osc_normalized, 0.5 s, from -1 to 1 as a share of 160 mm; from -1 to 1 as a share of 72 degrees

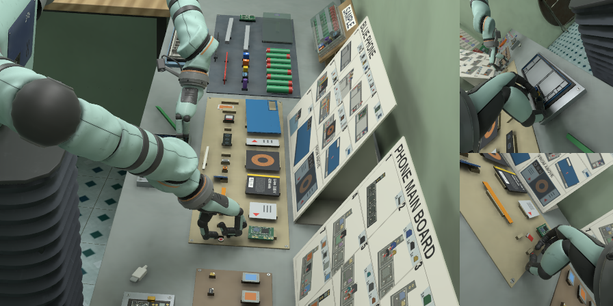R 518 -252 6, 0 0 -100, 97 26 0, 5, tips 15 27 90, 15 53 91, 5 37 62. L 414 74 21, -7 -2 -100, -2 100 -1, 5, tips 15 -26 90, 16 -50 91, 5 -37 53. Base. Camera 530 -1356 853, -1 86 -52, 100 4 5

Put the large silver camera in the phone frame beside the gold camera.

[0.001, 0.001, -0.026, 0.000, 0.000, 0.000, 0.88, 0.000, 0.000, 0.000, 0.000, 0.000, 0.000, 0.000, 0.000, 0.000, -0.002, 0.001, -0.003, 0.000, 0.000, 0.000, 1.00, 0.000, 0.000, 0.000, 0.000, 0.000, 0.000, 0.000, 0.000, 0.000, 0.000, 0.000, 0.000]
